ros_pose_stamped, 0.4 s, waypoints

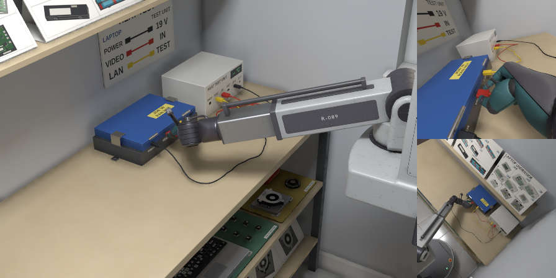R 763 99 70, 80 -7 -59, -9 -100 -1, 0, tips 15 32 121, 16 61 122, 7 33 70, -8 29 64, -17 31 56. Base. Camera -300 1497 1074, 47 -72 -51, -84 -54 -2
pose: {position: {x: 0.7630, y: 0.0994, z: 0.0695}, orientation: {x: 0.892, y: -0.041, z: 0.450, w: 0.016}}
gripper: {position: 0.0000}
thumb: {thumb_x: 0.0150, thumb_y: 0.0321, thumb_z: 0.1211}
index: {index_x: 0.0159, index_y: 0.0612, index_z: 0.1221}
middle: {middle_x: 0.0071, middle_y: 0.0325, middle_z: 0.0696}
ring: {ring_x: -0.0076, ring_y: 0.0288, ring_z: 0.0638}
little: {little_x: -0.0170, little_y: 0.0310, little_z: 0.0563}
base: {forward: 0.0000, left: 0.0000, turn_left: 0.000}

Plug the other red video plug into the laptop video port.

pose: {position: {x: 0.7708, y: 0.1016, z: 0.0700}, orientation: {x: 0.894, y: -0.066, z: 0.443, w: 0.004}}
thumb: {thumb_x: 0.0213, thumb_y: 0.0694, thumb_z: 0.1002}
index: {index_x: 0.0249, index_y: 0.0189, index_z: 0.0990}
middle: {middle_x: 0.0071, middle_y: 0.0326, middle_z: 0.0693}
ring: {ring_x: -0.0078, ring_y: 0.0290, ring_z: 0.0628}
little: {little_x: -0.0168, little_y: 0.0310, little_z: 0.0571}
